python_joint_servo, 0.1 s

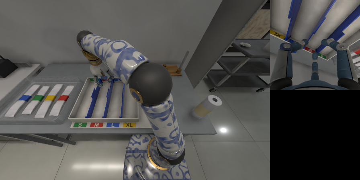R joints -53 20 -10 78 0 78 -50, 415 345 158, 10 2 -100, -6 100 1, 43, tips 0 -30 147, 25 15 146, -26 15 146. Torso joints 463. Base. Head 0 52. Camera 16 151 569, 62 0 -78, 0 -100 0
arm.servo_j([-0.929, 0.354, -0.180, 1.354, 0.008, 1.358, -0.869])
arm.gripper.move(0.043)
arm.move_thumb(0.000, -0.030, 0.147)
arm.move_index(0.025, 0.015, 0.146)
arm.move_middle(-0.026, 0.015, 0.146)
torso.move(0.463)
base.move(0.000, 0.000, 0.000)
head.move(0.001, 0.900)

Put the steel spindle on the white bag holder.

arm.servo_j([-0.871, 0.284, -0.197, 1.426, -0.040, 1.344, -0.977])
arm.gripper.move(0.044)
arm.move_thumb(0.000, -0.029, 0.147)
head.move(-0.002, 0.898)
